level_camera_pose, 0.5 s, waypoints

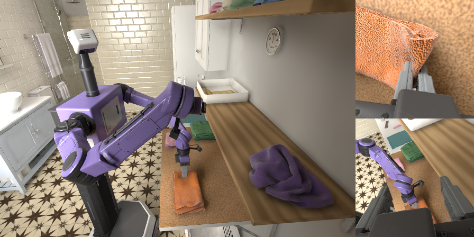R 37 271 580, 22 50 84, 97 0 -25, 80. L 13 726 724, 2 97 -23, -9 23 97, 11. Base. Camera 1647, -2 47 88, 100 3 0
R509568395522550584597500475080 L503682431502597477491523597011 B500500500

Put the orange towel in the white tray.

L502660423502598479489521597007
